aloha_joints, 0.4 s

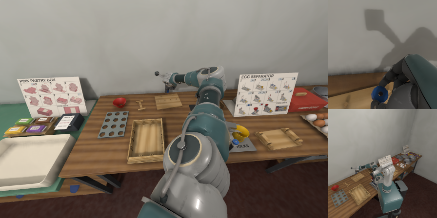R joints 56 91 -84 64 -119 43 -84, 381 -780 79, 26 -2 -97, -7 -100 1, 14, tips 15 27 124, 15 67 125, 6 45 65, -10 41 58, -21 41 52. Torso joints 743. Base. Head -65 45. Camera 86 -82 626, 30 -64 -71, -91 -42 0
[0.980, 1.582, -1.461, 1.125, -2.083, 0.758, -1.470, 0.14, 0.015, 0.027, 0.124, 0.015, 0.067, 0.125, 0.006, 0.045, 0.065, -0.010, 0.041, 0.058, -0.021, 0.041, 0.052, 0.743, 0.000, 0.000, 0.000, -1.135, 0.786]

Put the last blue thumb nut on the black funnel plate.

[1.188, 1.719, -1.411, 1.407, -2.144, 1.010, -1.484, 0.00, 0.016, 0.039, 0.122, 0.017, 0.056, 0.122, 0.006, 0.045, 0.064, -0.010, 0.043, 0.056, -0.021, 0.041, 0.052, 0.743, 0.000, 0.000, 0.000, -1.135, 0.786]
